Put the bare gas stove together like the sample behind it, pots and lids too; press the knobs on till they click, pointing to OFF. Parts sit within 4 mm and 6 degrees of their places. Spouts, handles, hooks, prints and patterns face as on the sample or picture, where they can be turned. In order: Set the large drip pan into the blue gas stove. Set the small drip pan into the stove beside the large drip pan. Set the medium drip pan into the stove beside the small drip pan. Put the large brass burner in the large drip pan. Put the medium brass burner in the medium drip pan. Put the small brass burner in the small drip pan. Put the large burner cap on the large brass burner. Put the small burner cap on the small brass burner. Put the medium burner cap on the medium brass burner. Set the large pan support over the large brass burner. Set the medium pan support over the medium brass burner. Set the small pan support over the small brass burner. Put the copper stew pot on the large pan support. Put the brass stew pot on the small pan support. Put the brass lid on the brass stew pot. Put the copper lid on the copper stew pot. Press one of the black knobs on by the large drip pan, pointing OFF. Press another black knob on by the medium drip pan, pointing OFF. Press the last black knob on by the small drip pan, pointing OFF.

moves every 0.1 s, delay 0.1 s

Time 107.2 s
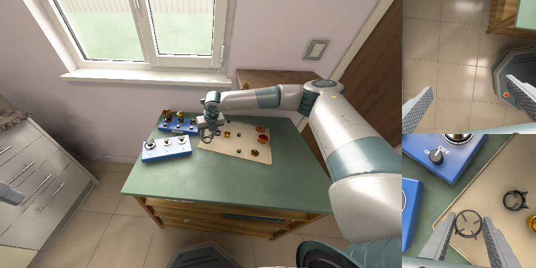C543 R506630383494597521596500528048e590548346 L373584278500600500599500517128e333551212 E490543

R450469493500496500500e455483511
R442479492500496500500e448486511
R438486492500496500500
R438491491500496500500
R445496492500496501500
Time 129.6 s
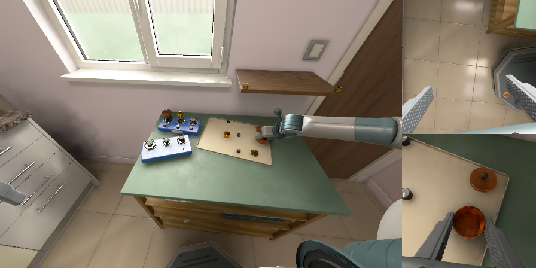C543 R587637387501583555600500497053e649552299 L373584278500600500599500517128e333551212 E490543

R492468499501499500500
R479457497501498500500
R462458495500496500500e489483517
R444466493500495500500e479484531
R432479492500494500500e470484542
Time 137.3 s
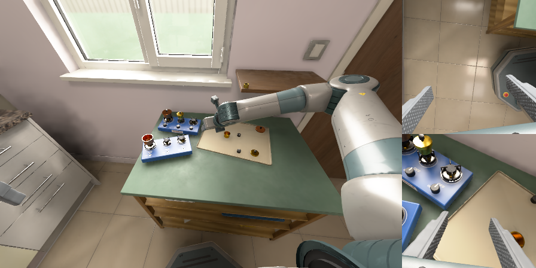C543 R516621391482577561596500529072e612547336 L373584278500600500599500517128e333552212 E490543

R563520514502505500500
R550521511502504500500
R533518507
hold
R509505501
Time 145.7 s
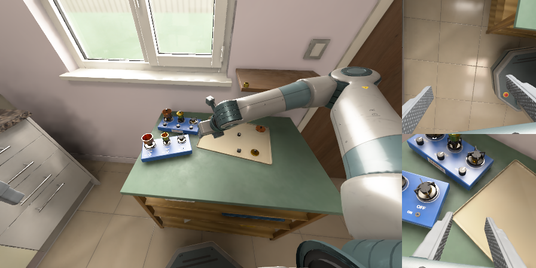C543 R511614369480583553593500536056e610541337 L373582278500600500599500517128e333550212 E490543

R572515492495500498500e566508456
R572515492496500498500e563507452
R572515493496500498500e561508448
R572514493496500499500e557508444
R572514492496500499500
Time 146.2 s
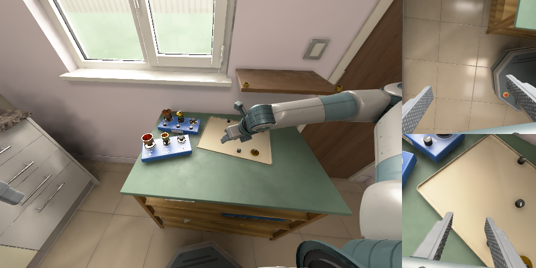C543 R538620366482586548593500536056e635545318 L373583278500600500599500517128e333551212 E490543

R571515492496500499500
R570516492496500498500
R562517493
R549518495
R532516496498501499500
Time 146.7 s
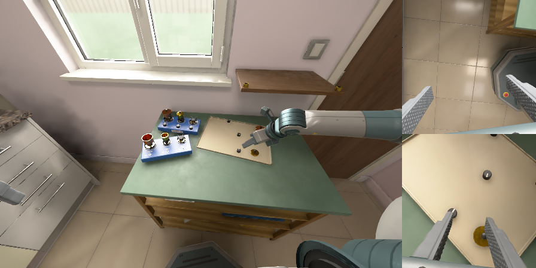C543 R564626364483589543593501536056e651550296 L373583278500600500599500517128e333551212 E490543

hold
hold
R502501499
hold
hold
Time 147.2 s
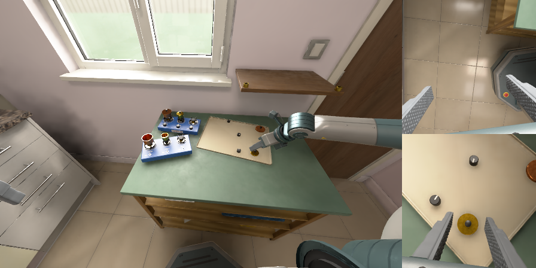C543 R570630364484589542594500535056e653551293 L373583278500600500599500517128e333551212 E490543

R500506500501500500469
R500513500
R500519500
R500519500
hold
R500507499
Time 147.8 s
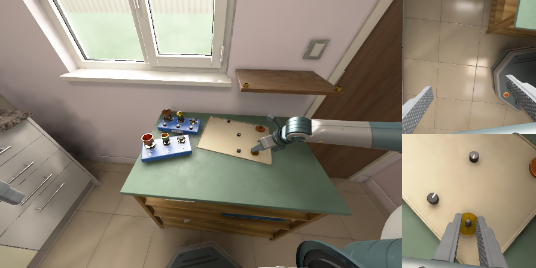C543 R570636364484589543594500535025e652553294 L373583278500600500599500517128e333551212 E490543

hold
hold
hold
hold
R500499500500500500475
hold
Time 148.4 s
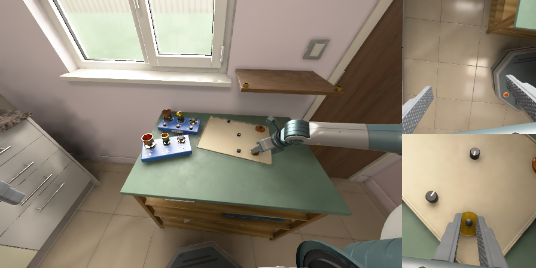C543 R570637364484589543594500535025e652553295 L373583278500600500599500517128e333551212 E490543

hold
hold
R501493499
R501484499e501492498 Le501498500
R495470500
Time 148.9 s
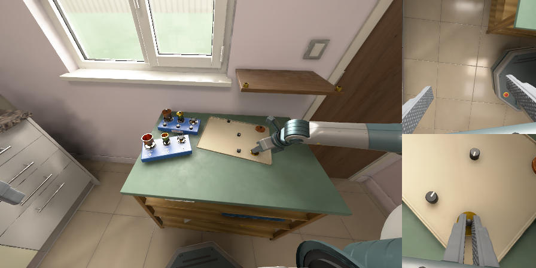C543 R570635364484589543594500535011e652553294 L373583278500600500599500517128e333551212 E490543

R486457501499500500500
R471454502498499499500
R455460503497499499500
R442471505497500499500e461477556
R434481506496500499500e450478564
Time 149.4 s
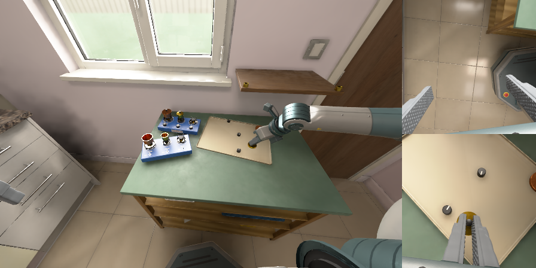C543 R559620365484590540593500536011e646546304 L373583278500600500599500517128e333550212 E490543

R430487506496500499500e443479565
R429490506496500499500e438481562
R429491506497500499500e436483557
R429491506497500499500e431485553
R429491506497500499500e430487548
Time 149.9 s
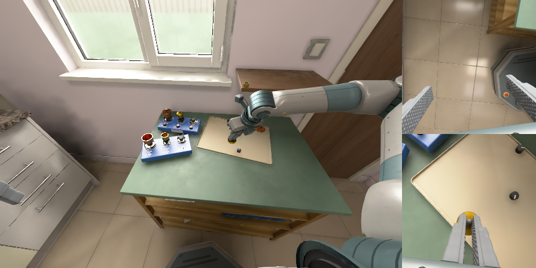C543 R532616368486592536594500535011e623538328 L373582278500600500599500517128e333550212 E490543

R429492505497500499500e429488543
R428492505497500499500e428490538
R429492506497499499500e427492533
R429492506497499499500e428492528
R429491506496500499500
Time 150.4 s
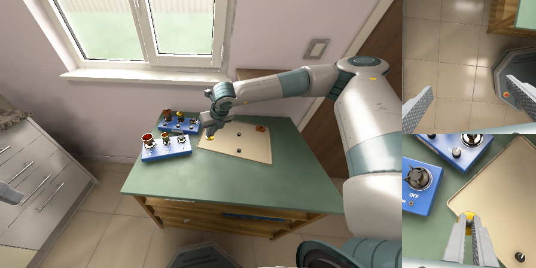C543 R504613370488594531593500536011e595533342 L373583278500600500599500517128e333550212 E490543

R429491506
R429491506497500500500
R429491506497500500500
R430492506496500499500
R430492506497500499500e426500504
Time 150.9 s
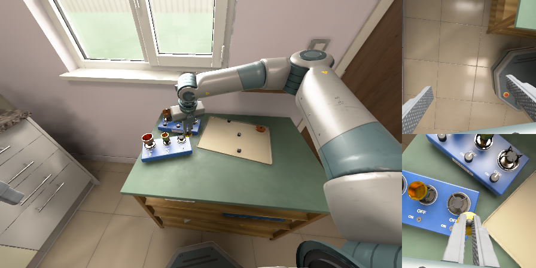C543 R476611373490596526594500535011e567532349 L373583278500600500599500517128e333550212 E490543

R431493506497500499500e426500500
R438496504498500500500
R451502503498499500500
R468505502
hold
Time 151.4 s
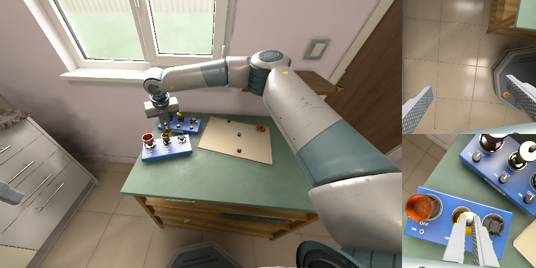C543 R454610375492597522593500536011e544534348 L373583278500600500599500517128e334550212 E490543

R494502500
hold
hold
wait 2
R501503499
R501507499
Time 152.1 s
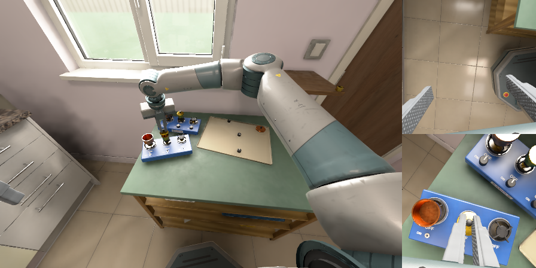C543 R452611375491597522593500536011e542534348 L373583278500600500599500517128e334550212 E490543

R502508497
R503505496
R503503495503501501500
R503502496506501502500
R502502497511501504500
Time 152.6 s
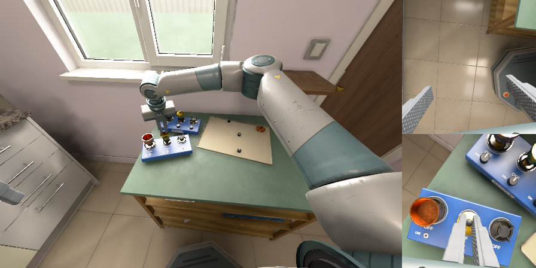C543 R452614374491597523593500536011e543535348 L373583278500600500599500517128e334550212 E490543

R502502497515500506500
R502502497515500506500
R502501497513500505500
R501501498509500503500
R501500500
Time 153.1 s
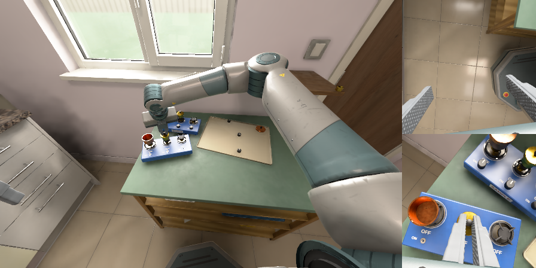C543 R453615374485591540594500535011e546534349 L373583278500600500599500517128e333550212 E490543

hold
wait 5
R502499499
hold
hold
hold
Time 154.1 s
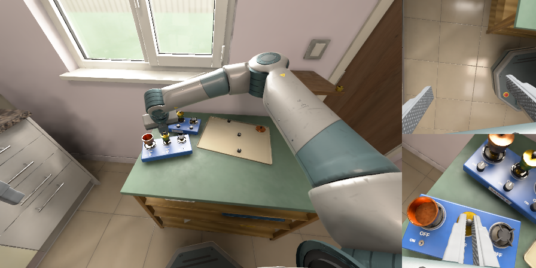C543 R453615374484589542594500535011e546534349 L373583278500600500599500517128e333550212 E490543

hold
R501499499500500501519
hold
hold
hold
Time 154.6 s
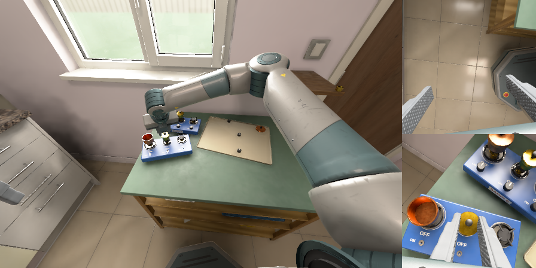C543 R453615374484589542594500535030e547534349 L373583278500600500599500517128e333550212 E490543

R501493499
R502482499
R511471502501502500500
R526464506502505501500e522477497
R545470511504509501500e535478497
R560484515506512502500e545486498
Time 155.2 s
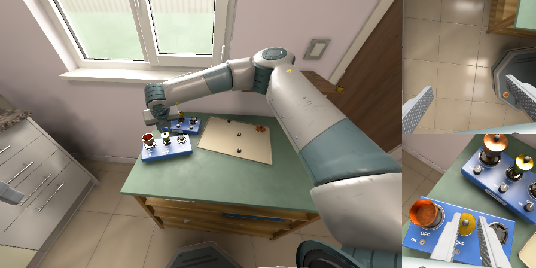C543 R457607375484588544594500533030e553528348 L373583278500600500599500517128e334550212 E490543

R570500518507515501500e550497499
R574510519507516501500e551505499
R575515519508516501500e550509498
R576516518508516501500e550510496
R577517518508516501500
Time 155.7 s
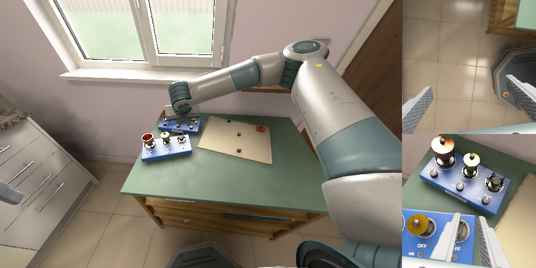C543 R483608382492584554599500514030e572529347 L373583278500600500599500517128e333550212 E490543

R577517518508516500500
R577517518508516500500e546516492
R577517518508516499500e544515491
R577516518508516499500e543514489
R577517518508517498500e540516489
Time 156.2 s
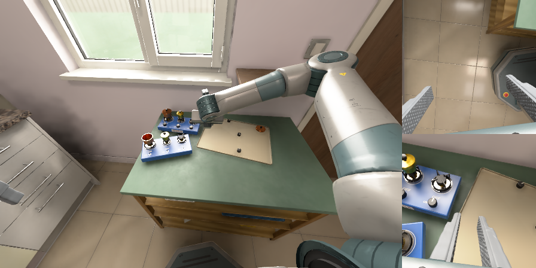C543 R512614390504577563600500493030e591534344 L373583278500600500599500517128e333550212 E490543

R578517518508517498500e541517487
R577517518508516498500e539517486
R578516517508516498500e537517485
R578516517508516497500e535517485
R578516516507516497500e531518485
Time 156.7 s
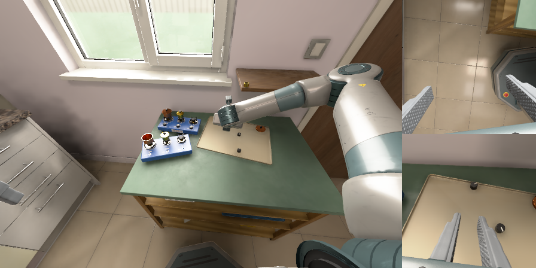C543 R542621397520570568596500472030e607540338 L373582278500600500599500517128e333550212 E490543

R578517516507516497500e529516485
R578515517507517497500
R578514517507517496500
R577508519507516496500e524512485
R576500521506516496500e521506486
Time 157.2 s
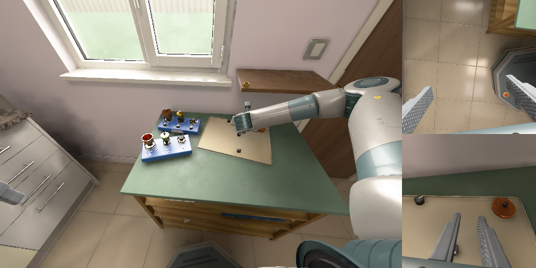C543 R571628404538563568587500451030e618547332 L373583278500600500599500517128e333551212 E490543

R567497520505514497500e517503488
R553498517503511498500e511503492
R536501512502508499500e504504497
hold
R509500503
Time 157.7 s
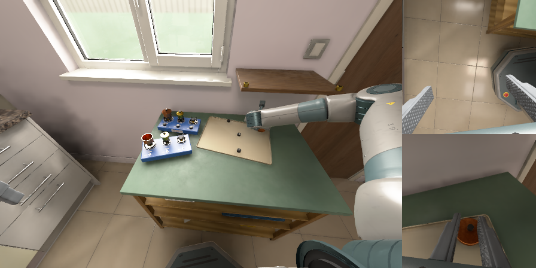C543 R593628411551558564578500438030e623547329 L373582278500600500599500517128e333550212 E490543

hold
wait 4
R500500499
R499500499
hold
hold
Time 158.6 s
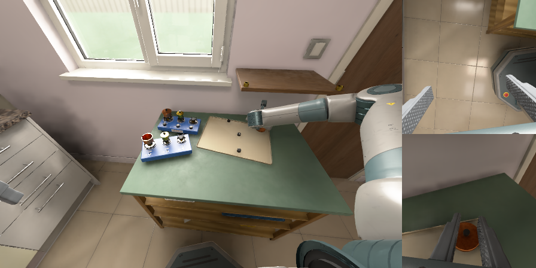C543 R594628412551558564578500437030e623548329 L373582278500600500599500517128e333550212 E490543

hold
hold
R502506501500500500496
R503514502
R503519502
R502519501
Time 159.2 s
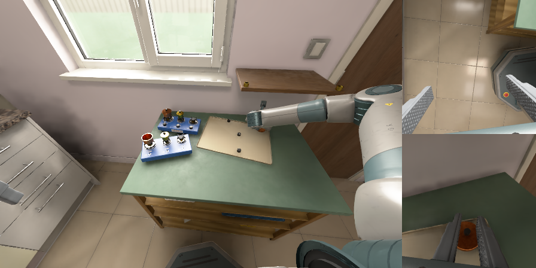C543 R595630412552558563578500437026e622549330 L373582278500600500599500517128e333550212 E490543

R501514499
hold
R500502499
hold
hold
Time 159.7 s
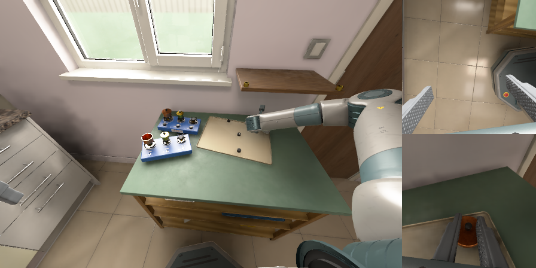C543 R595635413551558563578500437026e621552330 L373582278500600500599500517128e333550212 E490543

R501499499500500500474
hold
R501499499
hold
R497495498
R490488496500499500500
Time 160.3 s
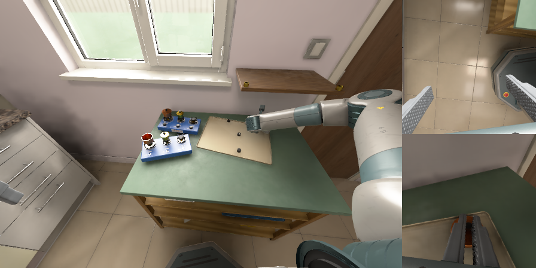C543 R595635412552558563578500437011e621552330 L373582278500600500599500517128e333550212 E490543

R476483492500496500500e493489505
R459480486500494500500e487488509
R443481481500492500500e479491514
R434483477500491500500e472493518
R429484475500490500500e467495520
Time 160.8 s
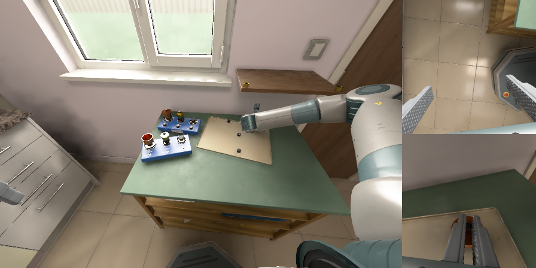C543 R579628407547558567582500443011e616548333 L373582278500600500599500517128e333550212 E490543

R428484475500490500500e464493521
R428486474500490500500e462496521
R428486475500490500500e457495522
R428486475500490500500e455497521
R428485475500489500500e451496520
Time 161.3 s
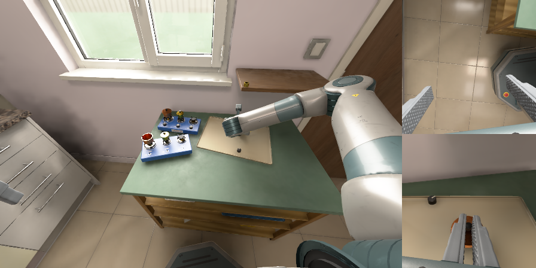C543 R551623398537558573589500455011e602546341 L373583278500600500599500517128e333550212 E490543

R428486474500489500500e449495519
R428485474500489500500e448495517
R428485475500490500500e446494516
R428485477499490501500e445496513
R427484479499490501500e445494511
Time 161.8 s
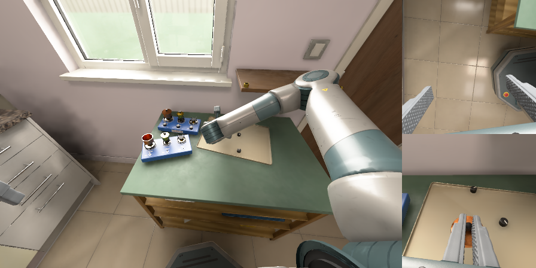C543 R523618388527558577595500468011e582544348 L373583278500600500599500517128e333550212 E490543

R426484481498490501500e445490509
R426484483497489501500e438477504
R425483484496489501500e439473501
R425482485496489501500e443477499
R425481486496490501500e448484498
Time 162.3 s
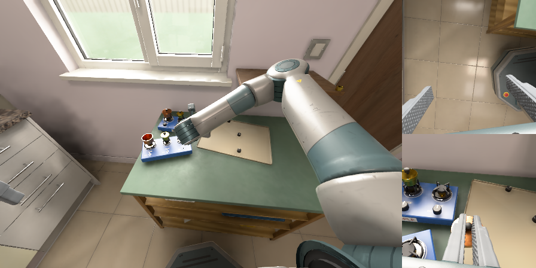C543 R494611382515561578598499481011e559537350 L373583278500600500599500517128e333550212 E490543

R426482486496490501500e449489496
R426482486496490501500e449490494
R425483486496489501500e449492492
R425482486496489501500e452493491
R425482486496489501500e452494489
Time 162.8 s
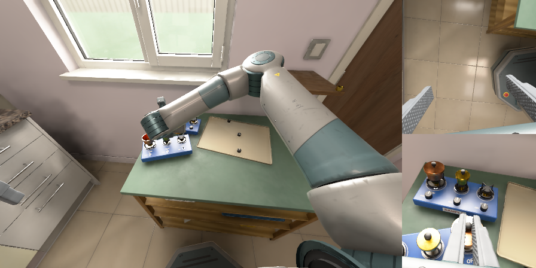C543 R465605377505565576600499494011e539533347 L373583278500600500599500517128e333550212 E490543

R426482485496489501500e451495487
R427487485496490501500
R429497486496490501500e452513487
R442511488496492501500e460523490
R462523492498494501500
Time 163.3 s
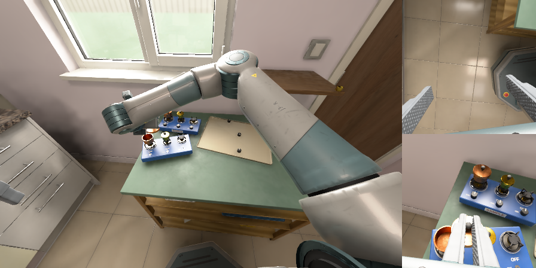C543 R437602372495570571600499507011e521534342 L373583278500600500599500517128e334550212 E490543

R481525496
R494518498
R499508499500499500500
R501502499
hold
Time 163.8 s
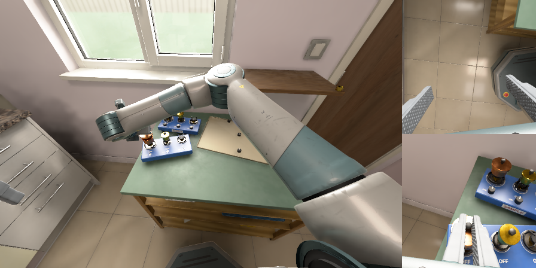C543 R432609371493570571599500510011e517540342 L373583278500600500599500517128e334550212 E490543

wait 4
R502498499
hold
hold
R502498499
hold
hold
R502500500
R502502502
R502505502
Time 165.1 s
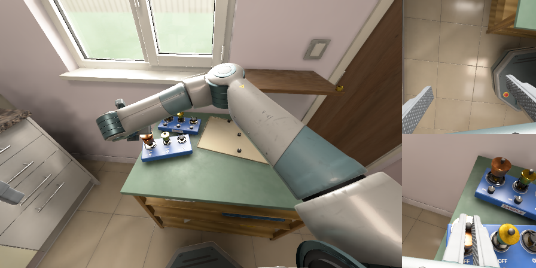C543 R432609371493570571599500510011e518540342 L373583278500600500599500517128e334550212 E490543

R502507501
R502506498
R502504495
R501502495502500501500
R501501495504500501500
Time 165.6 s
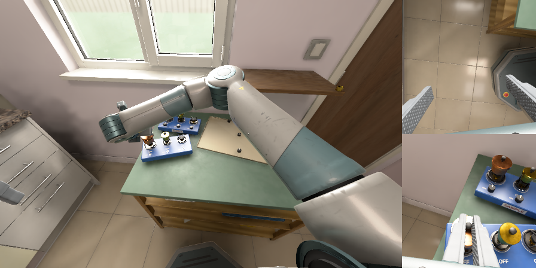C543 R433611371493570571599500510011e518541342 L373583278500600500599500517128e334550212 E490543

R501501496509500501500
R501502496512500501500
R501502497513500501500
R501501498511500501500
R501500499
